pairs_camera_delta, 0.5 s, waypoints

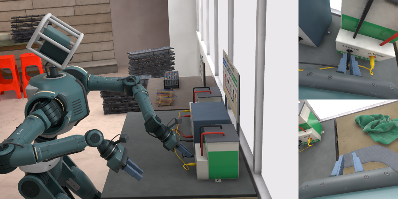R -38 268 1398, 75 64 17, -5 32 -95, 26. L 173 240 1729, 75 64 19, -1 30 -95, 11. Base. Camera 1638, -6 -95 -31

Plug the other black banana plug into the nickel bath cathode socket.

R: position x=+0 y=+0 z=+0 | L: position x=+20 y=-5 z=+4 rotation rx=-0.1 ry=-0.4 rz=-1.9 grip=-11 | base forward=+0 left=+0 turn_left=+0.0
